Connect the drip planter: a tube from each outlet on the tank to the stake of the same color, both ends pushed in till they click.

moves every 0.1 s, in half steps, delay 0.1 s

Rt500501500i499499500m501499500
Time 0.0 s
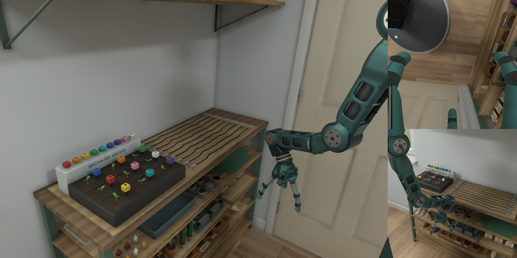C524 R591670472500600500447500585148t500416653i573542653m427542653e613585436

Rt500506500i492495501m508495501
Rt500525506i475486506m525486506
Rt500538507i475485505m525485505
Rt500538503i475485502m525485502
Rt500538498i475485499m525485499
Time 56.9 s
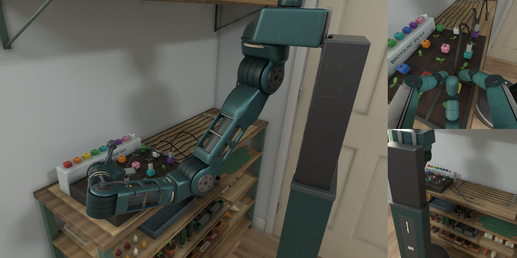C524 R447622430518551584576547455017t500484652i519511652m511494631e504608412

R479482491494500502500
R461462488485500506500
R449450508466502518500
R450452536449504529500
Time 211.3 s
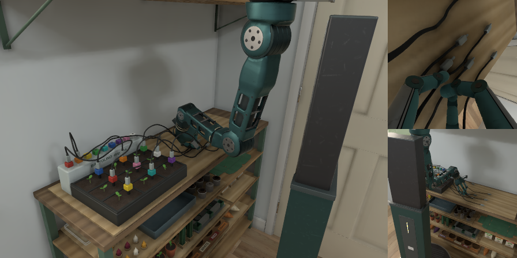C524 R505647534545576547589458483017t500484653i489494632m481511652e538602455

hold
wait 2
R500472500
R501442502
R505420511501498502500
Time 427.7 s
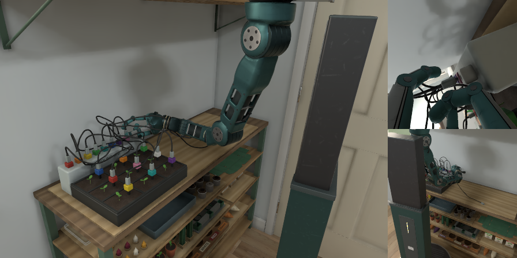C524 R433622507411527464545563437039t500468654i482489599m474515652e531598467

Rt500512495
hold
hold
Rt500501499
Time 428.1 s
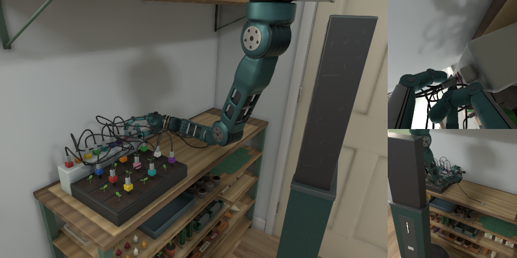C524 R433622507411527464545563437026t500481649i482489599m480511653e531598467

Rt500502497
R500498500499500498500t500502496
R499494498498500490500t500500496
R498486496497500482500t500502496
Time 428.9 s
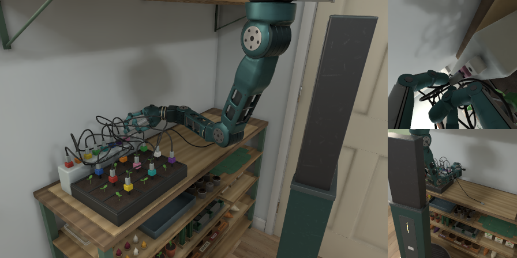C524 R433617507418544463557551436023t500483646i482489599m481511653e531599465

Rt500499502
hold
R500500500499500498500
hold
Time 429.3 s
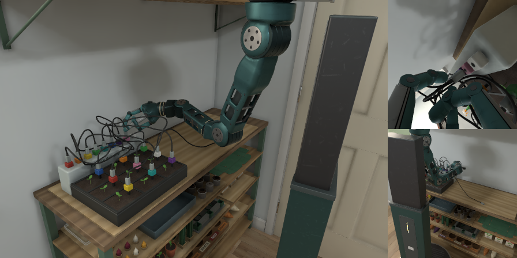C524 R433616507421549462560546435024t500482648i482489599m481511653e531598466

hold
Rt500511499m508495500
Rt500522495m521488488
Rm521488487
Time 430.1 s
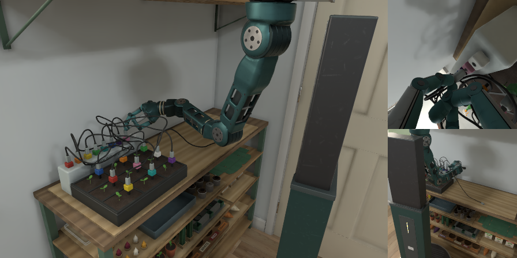C524 R433616507421549462560546435009t500494649i482489599m490506650e530598466

Rt500522484
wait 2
R498510496
R498514496
R500518496
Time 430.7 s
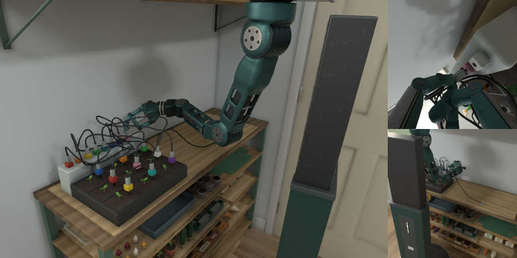C524 R433616507421548462560547435009t500495649i482489599m490506650e530598466

R500522496
R500522496
hold
hold
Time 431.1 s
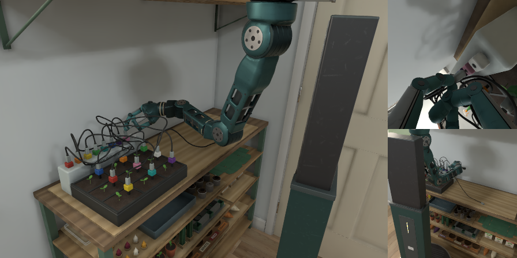C524 R433616507420547462559547435009t500495649i482489599m490506650e530598466

R500526496
R500530496
R500534496
R500538496
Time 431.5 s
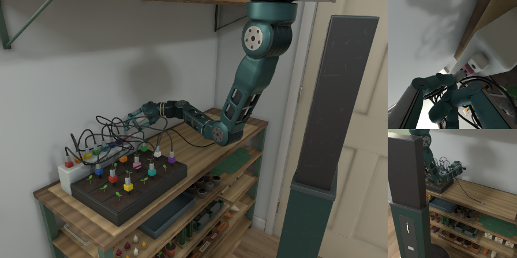C524 R433616507420547462559547434009t500495649i482489599m490506650e530598466

R500538494
R498538494
R498538494
hold
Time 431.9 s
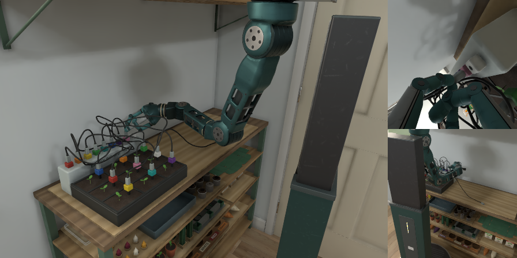C524 R433617508420546462558548434009t500495649i482489599m490506650e530598466

R498538494
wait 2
R498532494
R496524495
R496518495
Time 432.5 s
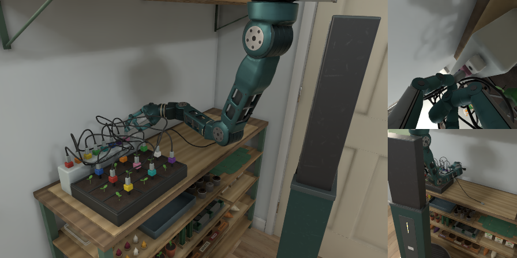C524 R433617508420546462558548434009t500495649i482489599m490506650e530598466

R496510495
R496502495
R496498495
R496498495
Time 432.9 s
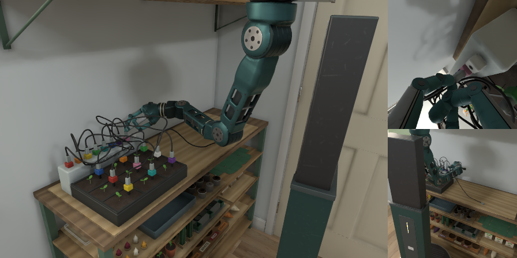C524 R433617508421548462560547435009t500495649i482489599m490506650e530598466

R497498497
hold
hold
Rt500489501i503502514m490506499
Rt500483501i504502515m490506498
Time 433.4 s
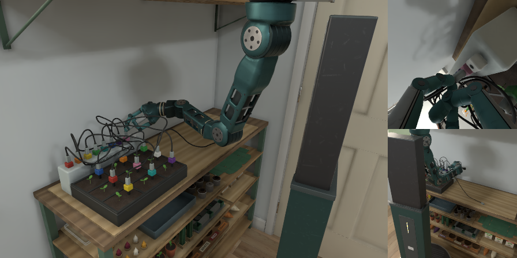C524 R433617507421549462560546435009t500495649i482489599m490506650e530598466

Rt500483501i504502514m490506498
Rt500494499i503502512m491505503
Rt500506498i502501510m498501504
Rt500509499i502501509m501499504
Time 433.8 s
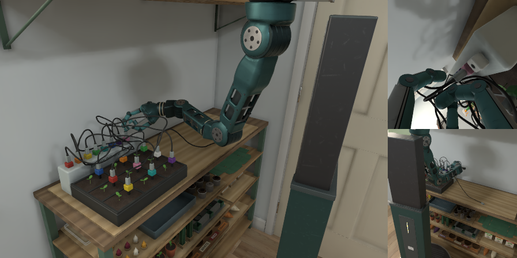C524 R433617507421549462560546435024t500479649i485492617m480512648e530598466

Rt500507499i503501509
Rt500504500i503502509
hold
hold
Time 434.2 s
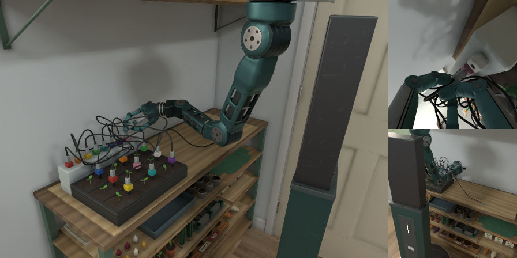C524 R433617507421549462560546435015t500489648i488493629m481511652e530598466

hold
R520486507511504500500
R539472516520508502500
R559466523530512501500t500498502
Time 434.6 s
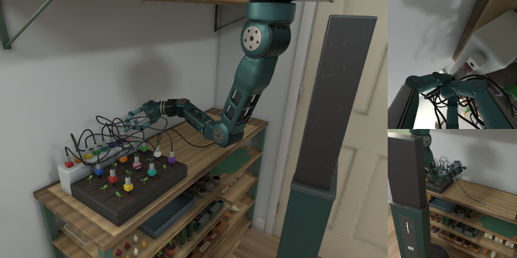C524 R435615508421551466559549436013t500490648i489494632m481511652e531599465

R570464528540514497500t500497503
R570456528547514494500t500497503
R559448523550512490500t500498502
R539446516553508487500t500498501
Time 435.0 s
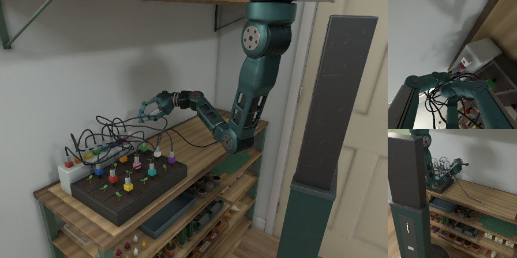C524 R449606515420559491554566448016t500486651i489494632m481511652e539601458

R523450508550502486500t500498501
R510454503542500487500
R504462500531500492500
R500478500516500498500
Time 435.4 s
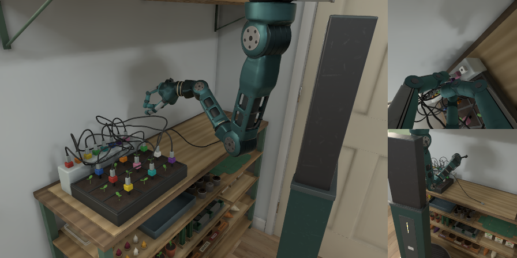C524 R454596517426565515560575471017t500484652i489494632m481511652e541602455

hold
R500498500500500500500
R500500500
hold
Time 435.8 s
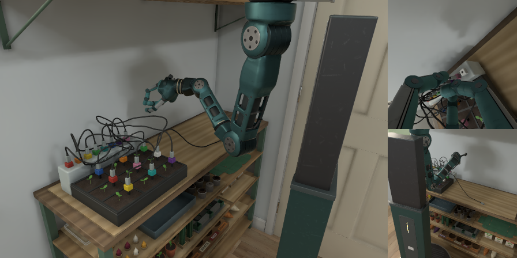C524 R454594517426565518560576475017t500484652i489494632m481511652e540602455

hold
hold
R523488510510506498500
R548474522519514494500
R569466532527520491500
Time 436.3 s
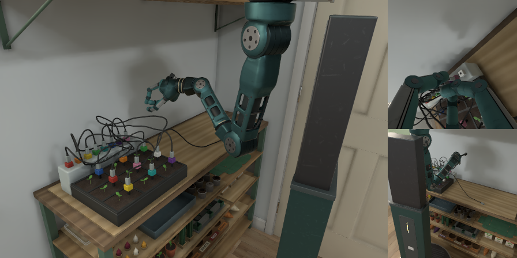C524 R458593519427565523560576476017t500484652i489494632m481511652e541602454

R582464538530524490500
R588468542529528486500
R589476544527530482500
R590486545525530477500
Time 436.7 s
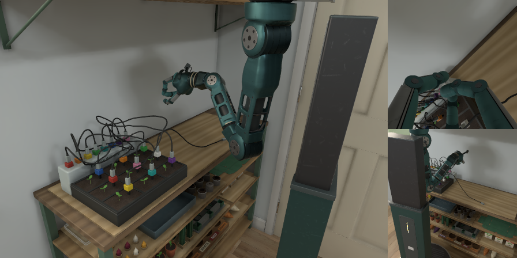C524 R475585528440563549563575481017t500484652i489494632m481511652e545603450

R590496545520530475500
R588508546517528472500
R588520546513528469500
R585532545508526467500
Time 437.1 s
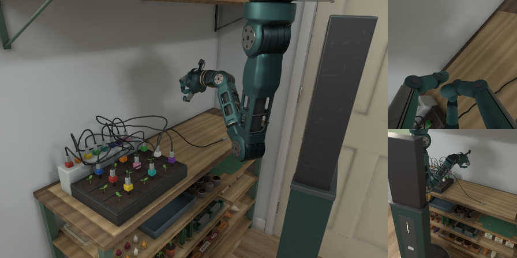C524 R495586539464563569572565477017t500484652i489494632m481511652e546603448

R583544544502526467500
R576556543496522465500
R570564539494520464500
R564572534489516463500
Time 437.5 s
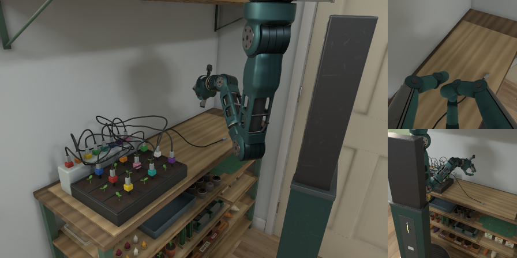C524 R513596548493568573581546464017t500484652i489494632m481511652e547603448

R559578532485514463500
R553584530482512462500
R548588528479508463500
R543592526477506464500
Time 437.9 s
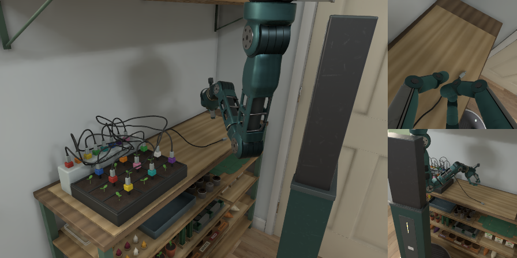C524 R526613555520574564586518453017t500484652i489494632m481511652e546603452

R538594524474504463500
R532596519470500465500
R526592517469498467500
R521578515474498474500
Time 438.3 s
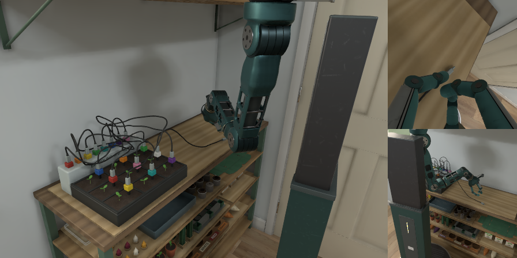C524 R535634559542577548586484451017t500484652i489494632m481511652e544601459

R515558509479498480500
R508532503489498489500
hold
hold
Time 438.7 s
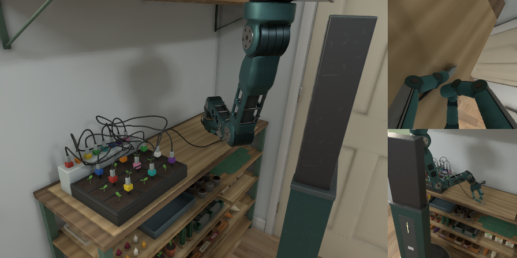C524 R538644561551576540583468455017t500484652i489494632m481511652e542600467

hold
R512502513491500495500
R520506522483500490500
R515514520485500491500
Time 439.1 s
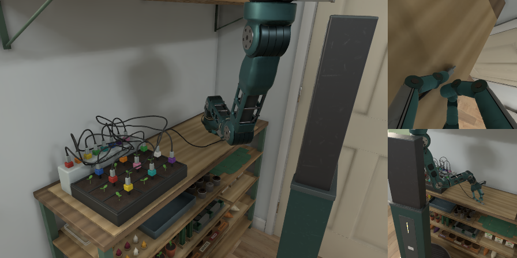C524 R540645562553577537583464457017t500484652i489494632m481511652e541599468

R506522510
R503524501499500498500
R501520497
R499514498
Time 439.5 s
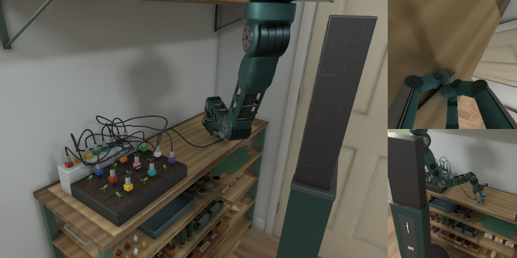C524 R541649564555576533581459458017t500484652i489494632m481511652e540597474

hold
Rt500498501
Rt500497501
Ri495497489m509495500
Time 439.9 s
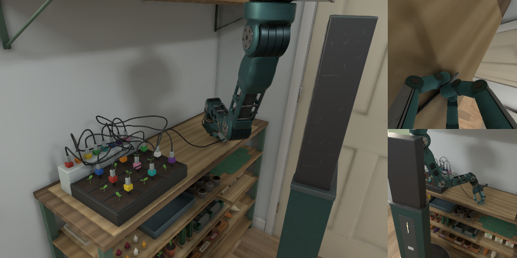C524 R541650564555576534581459458016t500486651i489494632m481511652e540597474

Rt500518494i491495485m519489491
Rt500520493i492495485
Rt500518493i495497487
Rt500514493i498499489m516490490
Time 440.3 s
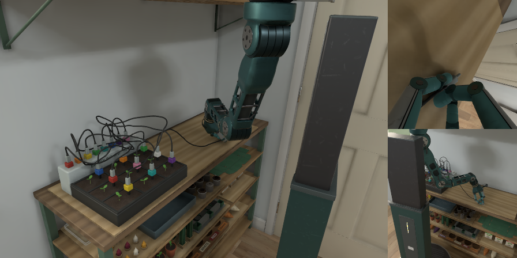C524 R541650564555576534581459458015t500491652i482490618m485509652e540597474

Rt500512494i500500491
Ri501500491
Ri501501491m517491490
Rm517491490
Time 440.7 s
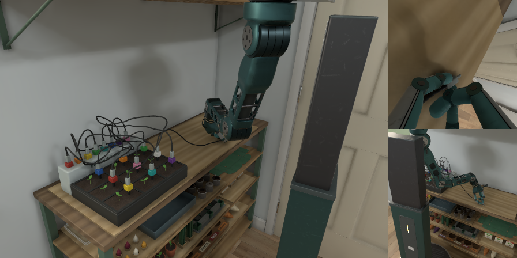C524 R541650564555576533581459458016t500491653i481489604m484509652e540597474

hold
hold
R491472495509500507500
R483440490519498516500
R476412488529498523500
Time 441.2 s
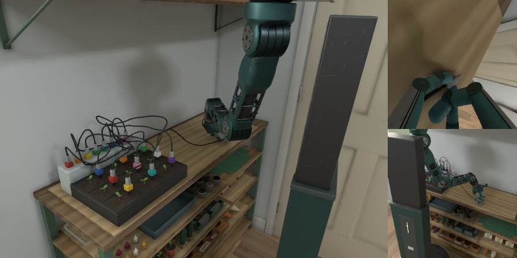C524 R540648564554577535582462457016t500491653i481489599m484509652e541598472

R472400485534498525500
R467396483533498528500
R460398482530496527500
R454402482528492525500
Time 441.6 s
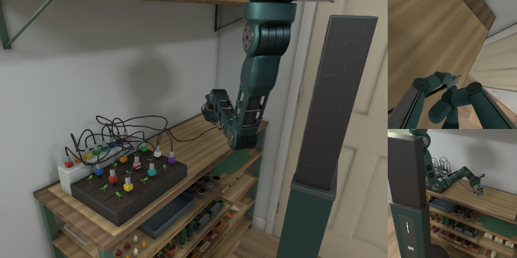C524 R534628561539575553588488453016t500491653i481489599m485509652e543601461

R449406480524490527500
R443408478522486528500
R438414476520484527500
R433420473516482528500
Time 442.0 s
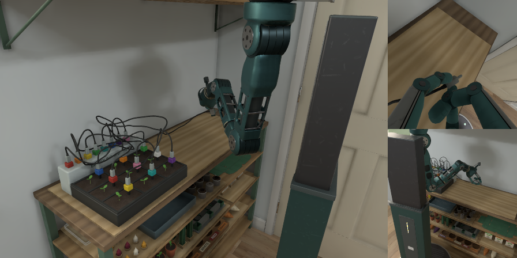C524 R523607557519570568591514460016t500491653i481489599m485509652e545602456

R428424471513480527500
R425430470511478526500
R421434470508476525500
R415442468506474526500
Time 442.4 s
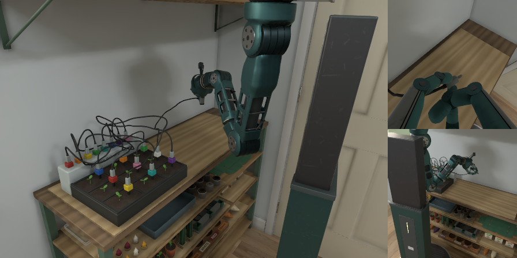C524 R507591551495564576590535476016t500491653i481489599m485509652e544602455

R412448465502470525500
R411456463499468524500
R409462462495468524500
R406470461489468522500
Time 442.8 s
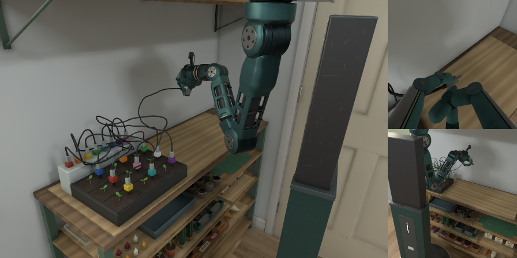C524 R488579543468560574585552495016t500491653i481489599m485509652e541601458

R404480459485466521500
R403492458480464519500
R404502455474464517500
R408516453465462514500
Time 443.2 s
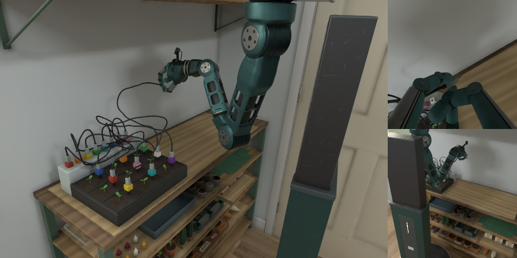C524 R466575534443560556576564508016t500491653i481489599m485509652e536600464

R413532456458462513500
R423552460447466509500
R435570464439470505500
R452582472435476500500
